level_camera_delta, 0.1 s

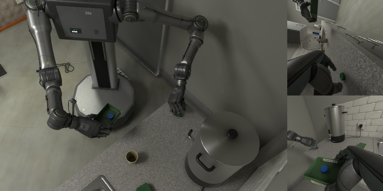R -177 1147 567, 35 76 55, 84 0 -54, 85, tips 18 5 148, 25 108 149, 5 108 149, -15 107 145, -33 105 130. L 255 1264 695, 43 76 -49, 75 0 66, 26, tips 18 -25 148, 18 -86 149, 8 -52 88, -12 -48 79, -25 -47 71. Camera 2210, 2 84 54, 100 -3 0

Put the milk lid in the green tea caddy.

R500500500500500500485t500518500i500492500m500494500r500497500l500501500 L502501500500500500501t500500500i500500500m500500500r500500500l500500500
